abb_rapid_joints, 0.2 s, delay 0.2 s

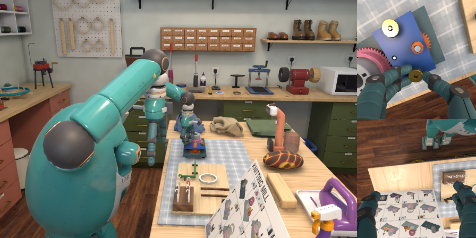R joints 119 88 -59 117 130 -112 -23, 307 -257 1218, 0 0 -100, 0 100 0, 126, tips 0 -75 146, 12 74 147, -12 74 147. L joints 70 109 -66 118 -78 75 -88, 351 438 960, 0 0 -100, -44 -90 0, 16, tips 0 17 145, 12 -16 146, -12 -15 146. Torso joints 468. Base. Camera 435 -990 1540, -9 95 -30, 100 9 1
T_ROB_R: MoveAbsJ [118.6,88.2,-58.6,117.2,130.1,-112.1,-23.2], vmax, fine, tool0;
T_ROB_R: g_MoveTo 126.1;
T_ROB_R: Set_thumb [0.0,-74.9,145.6];
T_ROB_R: Set_index [11.5,73.7,146.7];
T_ROB_R: Set_middle [-11.5,73.7,146.7];
T_ROB_L: MoveAbsJ [70.3,108.5,-66.0,118.0,-77.9,75.2,-88.2], vmax, fine, tool0;
T_ROB_L: g_MoveTo 15.6;
T_ROB_L: Set_thumb [0.0,17.3,144.9];
T_ROB_L: Set_index [11.5,-15.6,146.2];
T_ROB_L: Set_middle [-11.5,-15.3,145.6];
Set_torso [467.7];
Set_base [0.0,0.0,0.0];

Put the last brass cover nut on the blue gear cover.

T_ROB_R: MoveAbsJ [118.5,88.2,-58.6,117.2,130.1,-112.1,-23.3], vmax, fine, tool0;
T_ROB_L: MoveAbsJ [69.0,108.8,-64.7,118.3,-77.8,74.8,-116.4], vmax, fine, tool0;
T_ROB_L: g_MoveTo 2.6;
T_ROB_L: Set_thumb [0.0,18.3,145.0];
T_ROB_L: Set_index [11.5,-16.7,146.2];
T_ROB_L: Set_middle [-11.5,-16.3,145.6];
